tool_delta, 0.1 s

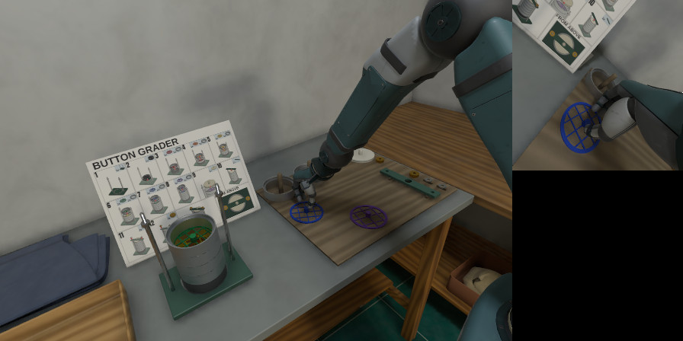R 86 532 682, 0 100 0, -44 0 90, 29, tips 15 25 124, 21 69 125, 4 69 125. Base. Camera 586, -6 51 86, 99 11 0

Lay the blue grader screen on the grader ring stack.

R499500519500500500495t500504500i500498500m500498500
